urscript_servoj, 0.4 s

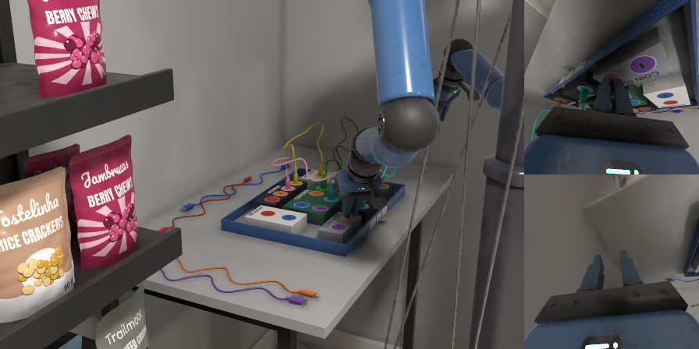R joints 6 5 103 0 -86 -34, 549 -263 980, 39 -4 -92, -43 87 -22, 32. L joints -19 -43 117 -7 -44 12, 260 173 868, 50 -8 -86, 17 99 0, 11. Torso joints 811. Base. Camera -1048 900 1468, 88 -34 -33, -36 -93 -1
servoj([0.0999, 0.0959, 1.8030, 0.0002, -1.4942, -0.5970]) # right
rq_move(169) # right
servoj([-0.3267, -0.7505, 2.0406, -0.1173, -0.7741, 0.2176]) # left
rq_move(226) # left
set_torso([0.811])
set_base([0.000, 0.000, 0.0000])

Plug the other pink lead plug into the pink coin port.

servoj([0.0986, 0.0987, 1.8010, -0.0008, -1.4958, -0.5960]) # right
servoj([-0.3037, -0.7326, 1.9987, -0.0918, -0.7691, 0.1847]) # left
rq_move(255) # left
set_base([0.000, 0.000, -0.0001])
